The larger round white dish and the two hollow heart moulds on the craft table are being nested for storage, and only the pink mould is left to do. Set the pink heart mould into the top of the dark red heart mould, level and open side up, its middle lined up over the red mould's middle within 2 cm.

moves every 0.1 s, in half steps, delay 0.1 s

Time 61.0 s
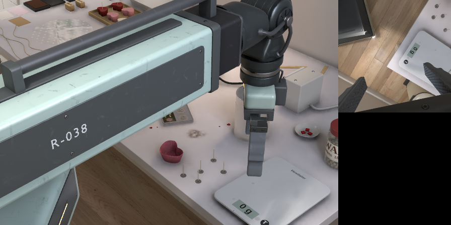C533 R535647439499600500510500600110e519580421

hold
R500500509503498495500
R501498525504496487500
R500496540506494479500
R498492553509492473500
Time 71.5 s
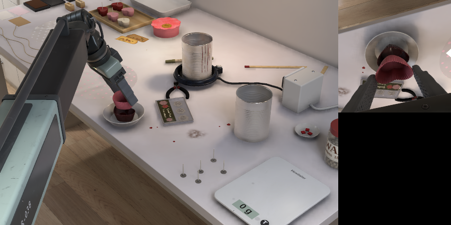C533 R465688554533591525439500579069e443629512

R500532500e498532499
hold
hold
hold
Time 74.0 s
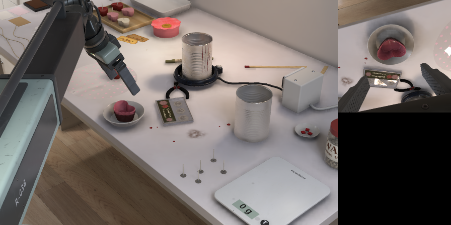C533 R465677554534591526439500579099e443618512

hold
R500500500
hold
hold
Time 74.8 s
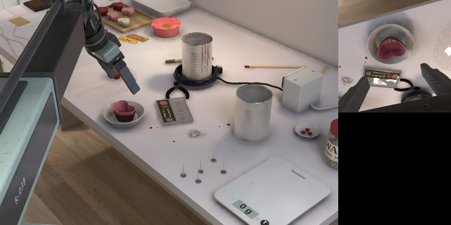C533 R465678554534591526439500579099e443617512

hold
hold
hold
hold
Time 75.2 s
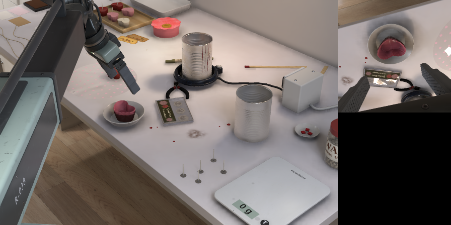C533 R465678554534591526439500579099e443617512

done
